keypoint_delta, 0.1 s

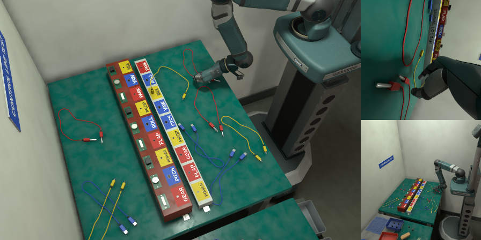R 85 1189 1037, -51 64 57, -75 0 -67, 17, tips 15 24 124, 15 69 125, 7 43 74. Base. Camera 1226, 0 83 55, 100 0 0

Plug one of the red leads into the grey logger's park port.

R486514504497498499503498505t500500500i500500500m500500500 B500500500
